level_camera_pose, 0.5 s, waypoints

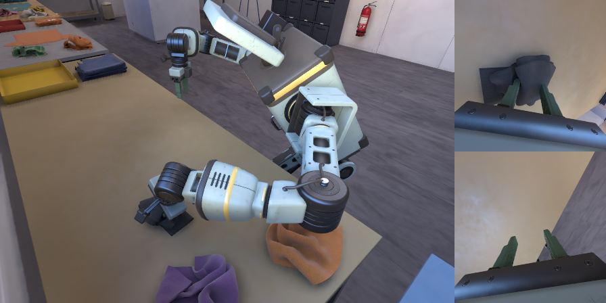R -194 492 1054, -1 100 0, 29 1 96, 54. L -186 583 495, -33 85 40, -55 -52 65, 41. Base. Camera 626, 0 61 79, 100 0 0
R451623514499600500529501596054 L453646374467585540445448565041 B500500500

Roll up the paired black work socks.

L455645372488598515437481575048
